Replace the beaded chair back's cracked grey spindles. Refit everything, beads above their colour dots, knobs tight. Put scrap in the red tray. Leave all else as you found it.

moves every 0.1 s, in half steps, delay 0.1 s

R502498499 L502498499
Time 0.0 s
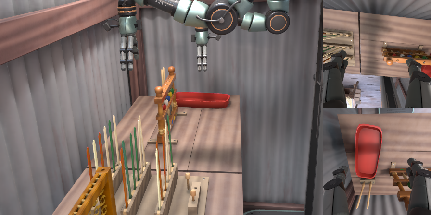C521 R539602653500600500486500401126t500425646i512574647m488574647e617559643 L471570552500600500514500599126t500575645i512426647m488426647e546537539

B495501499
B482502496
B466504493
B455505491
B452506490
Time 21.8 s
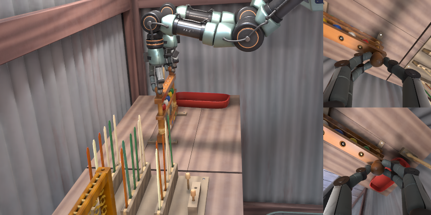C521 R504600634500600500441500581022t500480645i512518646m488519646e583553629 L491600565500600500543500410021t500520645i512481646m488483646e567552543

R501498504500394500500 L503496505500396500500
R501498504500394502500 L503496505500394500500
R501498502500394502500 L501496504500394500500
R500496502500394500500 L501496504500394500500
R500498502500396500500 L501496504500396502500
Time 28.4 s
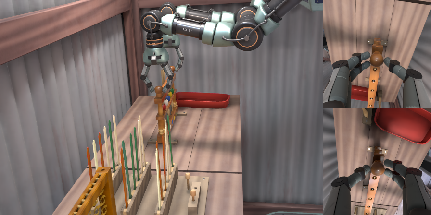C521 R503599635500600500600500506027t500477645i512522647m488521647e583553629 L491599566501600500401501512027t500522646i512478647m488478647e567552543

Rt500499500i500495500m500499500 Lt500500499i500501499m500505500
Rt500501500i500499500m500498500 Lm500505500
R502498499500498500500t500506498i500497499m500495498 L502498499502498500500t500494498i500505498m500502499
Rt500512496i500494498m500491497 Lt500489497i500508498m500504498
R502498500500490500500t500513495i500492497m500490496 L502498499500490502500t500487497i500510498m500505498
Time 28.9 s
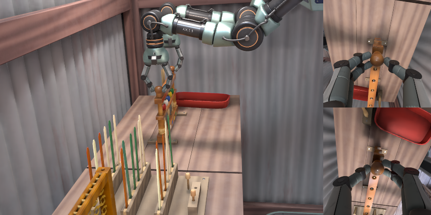C521 R503599635500600500600500507023t500479646i512519647m488519647e582552629 L491599566501600501401501511023t500522646i512480647m488482647e567552543

R502498500500454502500i500492497 L502496499498454500500t500489497m500506498
R504496499500416502500t500512496i500491497m500490497 L504496499500416500500
R504496499500400500500 L504498499500400500500t500489496
R504496501500394500500 L504496501500394500500m500507498
R504496501500394500500t500513496 L504496501500394500500t500488496i500510497
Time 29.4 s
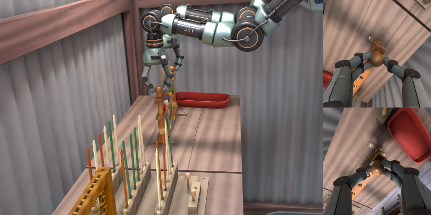C521 R503599635500600500577500564022t500480645i512518646m488519647e583553629 L491599565500600500413500451022t500520646i512481647m488482647e567552543

R504496501502392500500m500489496 L504496501500392500500t500487495i500511496m500508497
R504496501502392500500 L506496501500392500500t500485495i500512496m500509497
R504496501500392500500t500514495i500491497 L506496501500394500500
R503496503500392500500 L505496503500394500500
R501496502500396500500 L503496503500396500500
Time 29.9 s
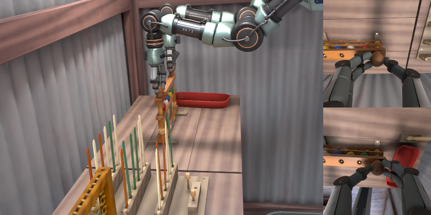C521 R503599634500600500488500599022t500480646i512518646m488519647e583553629 L491599565500600500494500400021t500521646i512481647m488483646e567552543

R501496502500394500500 L503494503500392500500
R501494502500394500500 L503494505500394500500
R501494502500396500500 L503494505500396500500
R501494502500394502500 L503494505500394500500
R501494502500394502500 L503494505500394502500
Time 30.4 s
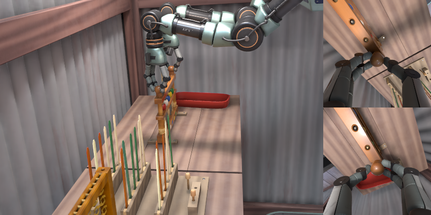C521 R504599634500600500410500544022t500480646i512518646m488519647e583553629 L491599565501600500581499441021t500521646i512481647m488483646e567552543

R501494502500394500500 L503494505500394502500
R500494502500392500500 L501494504501392502500
R500494502500392500500 L501494504502394500500
R500494502500394502500 L501494504500396500500
R500494502500392502500 L499494504500392502500
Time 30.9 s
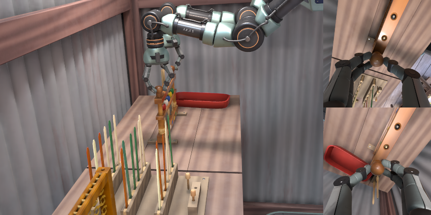C521 R504599635500600500409500458022t500480646i512518646m488519647e583553629 L491599565501600500597499525021t500520646i512481647m488483646e567552543

R500494502500396502500 L499492504500394502500
R500492502500396500500 L499492504500396502500
R500492500500396500500 L499492504500396502500
R500492500500394502500 L498492501500394502500
R500492500500392502500 L498492501501392502500
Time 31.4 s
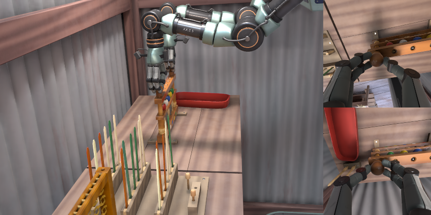C521 R504599635500600500496500400022t500480646i512518646m488519647e583553629 L492599565501600500522500598021t500520646i512481647m488483647e567552543

R500492500501394502500 L498492501501394502500
R500492498502394500500 L500492500500394502500
R500492498500394500500 L500492500500396500500
R500492498500394500500 L500492500500394500500
R502492499500402502500 L500492498500402502500
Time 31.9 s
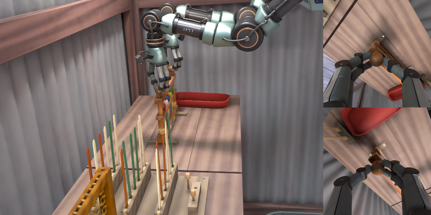C521 R503599635500600500582500443022t500480645i512518647m488519647e583553629 L491599566501600500430501571021t500520646i512480647m488482647e567552543

R502492499500438502500 L502492499500438502500
R502492499500478500500
hold
hold
R504496499 L504496499
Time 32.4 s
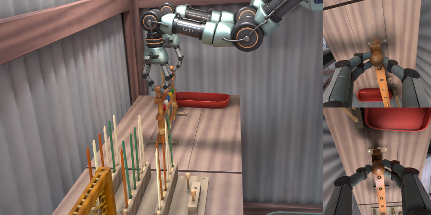C521 R503599635500600500597500477022t500480645i512518647m488519647e582553629 L491599566500600500409500541021t500520646i512481647m488482647e567552543

hold
hold
hold
L504498499
hold
hold
hold
R504498499
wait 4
R504494499500502500500t500507497i500494498m500494498 L502494499t500492497i500507498m500505498
R504492499t500501500i500499500m500499500 L502492499500502500500t500499500i500501500m500501500
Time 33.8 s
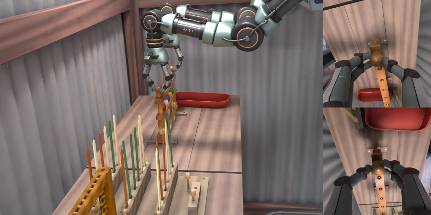C521 R503599635500600500597500477022t500480645i512518646m488519647e583553629 L491599566500600500409500541021t500520646i512481647m488483647e567552543

R504492499500502500500t500499500i500502500m500501500 L502492499500504500500t500501500i500499500m500499500
R502492499500510502500t500498500i500503500m500503500 L504492499500510500500t500502500i500497500m500497500
R502494499500546502500t500497500i500504500m500504500 L504494499502546500500t500503500i500497500m500496500
R504498499500584500500t500497500i500504500m500504500 L502496499502584500500t500505499i500495499m500494499
R502498499500604500500 L502500499500602500500t500504499i500497499
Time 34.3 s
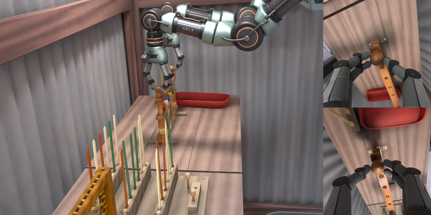C521 R504598635499600500589500454029t500476646i512522647m488523647e583553629 L491598566501600501422500562029t500523646i512477648m488479647e567552543

R502498500500606500500i500502500 L502500500500606502500t500502499m500497500
R502500500500604500500 L502498500500604502500
R504500501500606500500 L502498499500606500500
R504498499500606500500 L502498499500606500500
R502498499500606500500 L502498499500606500500i500501500
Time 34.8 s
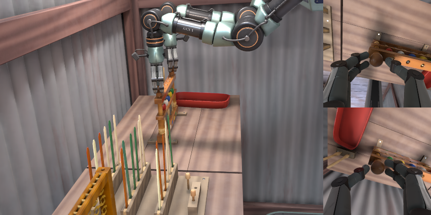C521 R504599635500600500500500400033t500475646i512524647m488525647e583553629 L491598565500600500518500598034t500526645i512475647m488475647e567552543

R502498499500606500500 L504498501500606500500
R502498500500604500500 L504498501500604500500
R502498500500606502500 L502498499500606500500
R502498500500608502500 L502498499502608500500
R504498499500604500500 L502498499502604500500
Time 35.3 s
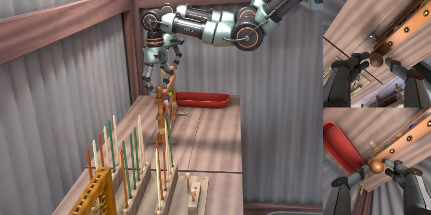C521 R503599635500600500422500438033t500475646i512524647m488525647e583553629 L491599566500600500588500547034t500526645i512476647m488475647e567552543

R502498499500604500500 L502498499500604500500
R502498499500606500500 L502498499500606500500
R502498500500606502500 L502498500500606500500
R502498500500606502500 L504498501500606500500
R504498499500604500500 L504498501500604500500
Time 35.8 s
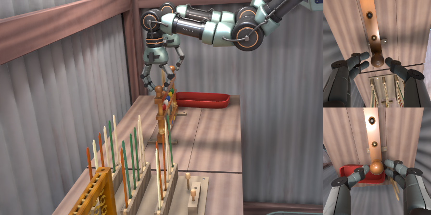C521 R503599635500600500409499541033t500475646i512524647m488525647e583553629 L491599566500600500582500443034t500526645i512476647m488475647e567552543

R504498499500606500500 L502498499500606500500
R502498499500606502500 L502498499500606500500
R502498500500606502500 L502498499500604500500
R502498500500606500500 L504500499502606500500
R502498500500604500500 L502498500502604500500
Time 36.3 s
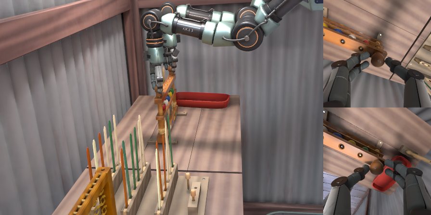C521 R503599635500600500484500599033t500475646i512524647m488525647e583553629 L491599566501600500498500400034t500526645i512476647m488475647e567552543

R502498499500606500500 L502498500500606500500
R504498499500606502500 L502498499500606502500
R504498499500606502500 L504498499500608502500
R502498499500606500500 L504498499500606500500
R502498499498606500500 L502498500500606500500
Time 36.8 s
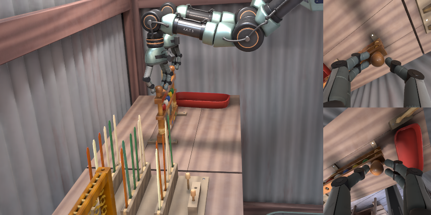C521 R504599635500600500567500574033t500475646i512524647m488525647e583553629 L491599566500600500420500440034t500526645i512476647m488475647e567552543

R502498500500604500500 L500498498500604500500
R502498500500600500500 L502498499500600500500
R502498499500564500500 L504498499500564500500
hold
L502498500
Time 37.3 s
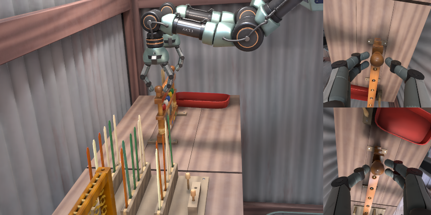C521 R504599635500600500600500506033t500475646i512524647m488525647e583553629 L491599565500600500401500512034t500526645i512476647m488475647e567552543

L502498500
Rt500505500i500495500m500495500 Lt500496500i500504500m500505500
Rt500506500i500494500m500494500 Li500505500
Rt500506500m500494500 L502498499500498500500t500495500i500505500m500505500
Rt500501500i500494500m500494500 Lt500495500i500505500m500505500
Rt500503499i500499499m500498499 Lt500501500i500501500m500505500
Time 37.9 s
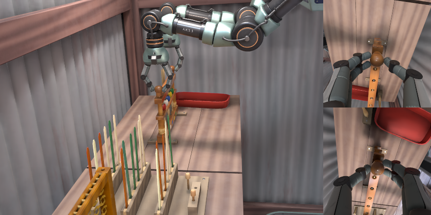C521 R503599635500600500600500506024t500478646i512519647m488520647e583553629 L491599566501600500401501511026t500522645i512480647m488480647e567552543

Rt500508497i500496498m500495498 Lt500501500m500505500
R502498500500498500500t500513495i500493497m500492497 Lt500498499i500502499m500501499
Rt500516494i500490497m500490496 L502498500500498500500t500492498i500506498m500503498
R504496501500490500500 L502498500500490500500t500488497i500508498m500506498
R504496499500454502500m500490497 L502496499500454500500i500508498m500507498
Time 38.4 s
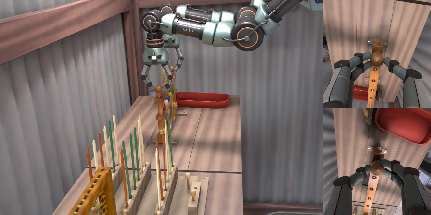C521 R503599635500600500600500508022t500480646i512518646m488519647e582553629 L491599566501600500400501510023t500521645i512480647m488482646e567552543

R504496499500416502500 L504496499500416502500t500491497
R504496501500396500500 L504496499500396502500
R504496501502396500500 L504496501500396500500
R504496501502394500500 L504496501500396500500t500490497
R504496501500396500500 L504496501500396500500
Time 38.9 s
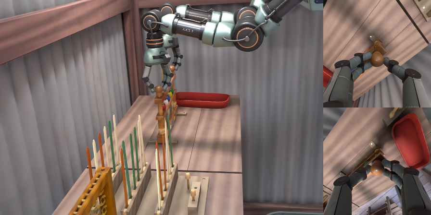C521 R503599635500600500569500572022t500480646i512518646m488519647e583553629 L491599565500600500419500441022t500521645i512481647m488483647e567552543

R504494501500396500500 L506496501500394500500m500507498
R503494503500396500500 L506494501500396500500t500489496i500508497
R503494503500392500500 L506494501500394500500t500487495i500509497m500508497
R503494503500394500500 L505494503500396500500t500486495i500510497m500509497
R503494503500394502500 L505494503500394500500
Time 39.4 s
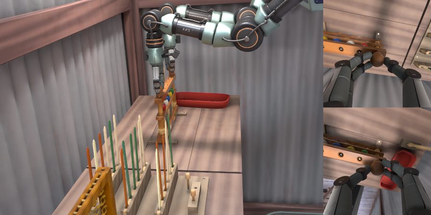C521 R504599634500600500478500598022t500480646i512518646m488519647e583553629 L491599565500600500504500400022t500521646i512481647m488483647e567552543

R501494502500396502500 L505494503500394500500
R501494502500394500500 L503494503500392500500
R501494502500394500500 L503494505500394500500
R501494502500394500500 L503494505500396502500
R501494502500392500500 L503494505500394502500
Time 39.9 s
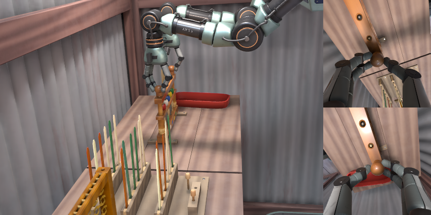C521 R504599635500600500403500526022t500480646i512518646m488519647e583553629 L491599565501600500590499457022t500521646i512482647m488483646e567552543

R501492502500392500500 L503494505500392500500
R500492502500394502500 L503492505502392500500
R500492502500394502500 L501492504501392502500
R502492500500394500500 L501492504500396502500
R500492500500394500500 L501492504500396500500
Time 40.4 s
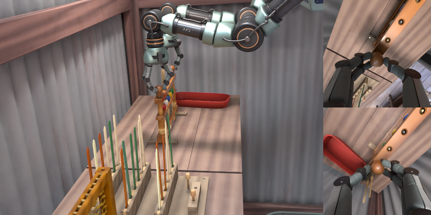C521 R504599635500600500426500433022t500479646i512518647m488518647e583553629 L491599565500600500585500553021t500521645i512482647m488483647e567552543

R500492500500394500500 L501492504500394500500
R504498501500394500500 L501494502500394500500
R504498501500394500500 L502496500500394500500
R502498500500394500500 L502498500500394500500
R502498500500394500500 L502498500500394502500
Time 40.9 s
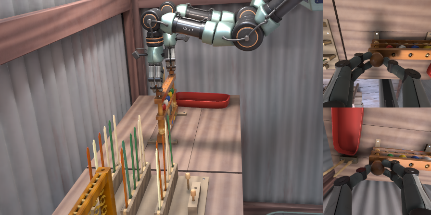C521 R504598635500600500516500401021t500480646i512518647m488519647e582552629 L491598565501600500502500600021t500520645i512481647m488483647e567552543

R502498500500394500500 L502496500500394502500
R504498499502396500500 L502496500500396500500
R504498499502396500500 L502496500500396500500
R502498499500400500500 L502498499500400500500
R502496500500440500500 L502498499500440500500
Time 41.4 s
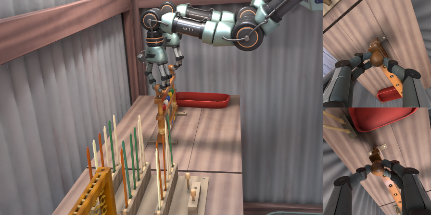C521 R504598635500600500591500459021t500480646i512518647m488519647e582552629 L491598566500600500418500557021t500520645i512481647m488483647e567552543

R502496500500478500500 L502498499500478500500
hold
hold
L504496499
R504494499 L504494501
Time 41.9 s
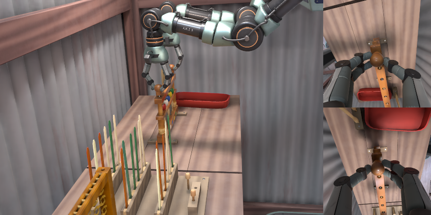C521 R503598635500600500597500477021t500480646i512518647m488519647e582552629 L491598565500600500409500541021t500520645i512481647m488483647e567552543

R504490499500508500500 L502490500500506500500
R502488500500516500500 L502488500500514500500
R502486500500524502500 L502486499500524500500
R502486500500532502500 L502486499500532500500
R502490499500536500500 L502490499500534500500
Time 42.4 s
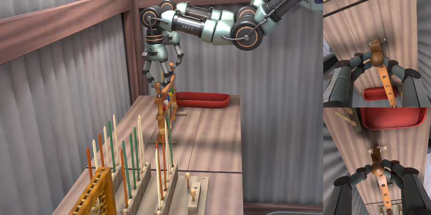C521 R504595635499600500592501460021t500480646i512518647m488519647e582552629 L491595566500600500417500556021t500520645i512481647m488483647e566551543

R502494499500540500500 L504494499500538500500
R502496499500564500500 L504496499500560500500
R504496501500590500500 L504498501500584500500
R504496501500600500500 L502498500500594500500
R504498501500604500500 L502496500502598500500
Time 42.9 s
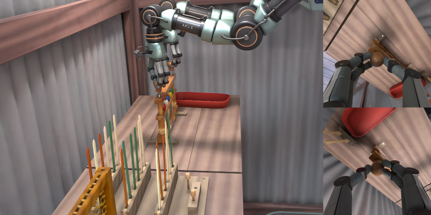C521 R504595635500600500555500417021t500480646i512518647m488519647e582552629 L491595566501600500457500590021t500520645i512481647m488483647e566551544

R502498499500606500500 L502498499502598500500
R502498499500604500500 L502498499500598500500
R502498499500602502500t500514495m500489496 L502498499500598502500
R504498501500600502500 L504498499500594502500
R511498507500576500500 L511500490500572500500
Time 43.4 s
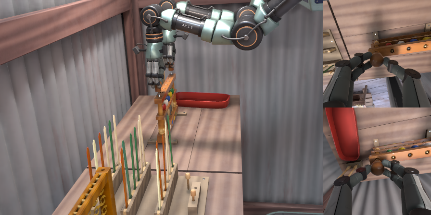C521 R504595635499600500453500412021t500480646i512518647m488519647e582552629 L491595565500600500553500585021t500520645i512481647m488483647e567551544

R521500513500550500500 L515498481500546500500
R540504524500540500500 L525502465500536500500
R556508534498536500500 L534508451500534500500
R561520535500536500500 L544520447500534500500
R560536531500536500500 L544536453500534500500
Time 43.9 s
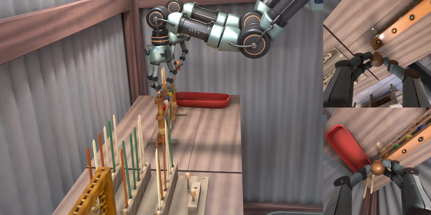C521 R514597642500600500422500437021t500480646i512518647m488519647e591560632 L498597556500600500581500559021t500520645i512481647m488483647e574560538

R555558519500536500500 L541558467500534500500
R544572506500536500500 L535572482500534500500
R535582498500536500500 L533582491500534498500
R532590493500536500500 L532588497500534500500
R531590489500536500500 L533590500500534500500
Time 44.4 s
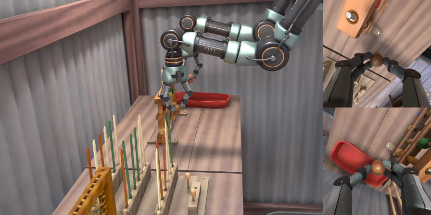C521 R526618644500600500405500468021t500480646i512518647m488519647e604569632 L508618551500600500596499529021t500520645i512481647m488483647e585568534

R528588488500536500500 L533588500500534500500
R524586487500536500500 L532586497500534500500
R517576490500536500500 L525576498500534502500
R513564491500536500500 L519564498500534502500
R510550494500536502500 L515552499500534500500
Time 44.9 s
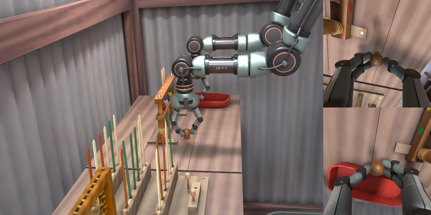C521 R531639641501600500400501498021t500480646i512518647m488519647e609571631 L514638550500600500600500501021t500520645i512481647m488483647e591571533

R505534497501528502500 L506534499500526500500
R502524500502520500500 L504522501502518500500
R500512500500510500500 L502512500502510500500
R502506500 L500508498
R502502500
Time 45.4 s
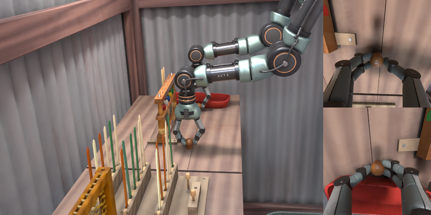C521 R531647641500600500402500518021t500480646i512518647m488519647e609571631 L515646550501600501598500482021t500520645i512481647m488483647e591571532

hold
L502500500
hold
Rt500510497i500493497m500492497 Lt500490497i500508498m500507498
R502500499500502500500t500503499i500497499m500497499 L502500500500502500500t500497499i500503499m500502499
Rt500499500i500501500m500501500 Lt500501500i500499500m500499500
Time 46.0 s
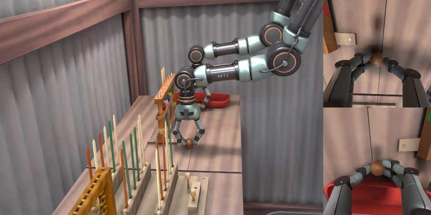C521 R531647641500600500402500518022t500479646i512518646m488519647e609571631 L515647550500600501598500482022t500521646i512481647m488483647e591571532

Rt500498500i500502500m500502500 Lt500502500i500498500m500498500
R502498500500498500500t500497500i500504500m500503500 L502498500500498500500t500503500i500497500m500497500
R502490500t500496500i500504500m500504500 L502490500t500504500i500496500m500496500
R502480500t500492500i500509500m500508500 L502480499t500508500i500492500m500490500
R500462498498500501500t500495500i500507500 L502462500t500505500
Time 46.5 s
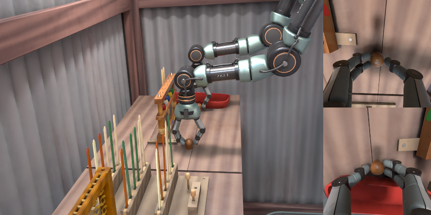C521 R531645641500600500402500518033t500474646i512524646m488524647e609571631 L515645550500600501598500482033t500527646i512476647m488477647e592571532

R499444496496500501500 L500444502502500500500m500494500
R497428495494500501500 L499428506506500499500
R493420494491500502500 L496420509509500498500
R489416495489500502500 L491416510511500496500
R483414494487500501500 L487414511513500497500
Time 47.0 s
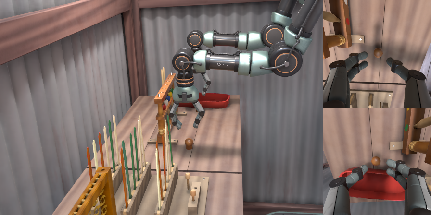C521 R530628640498600494402499518041t500471646i512528646m488529647e610572631 L514628552501600505598500482041t500529646i512471647m488472647e592571532

R477410492487500501500 L480410514513500497500
R473414493487500501500 L476414513513500497500
R464416495487500503500 L468416515513500497500
R457424498489500504500 L461424517511500496500
R447438498491500502500 L451438523509500498500
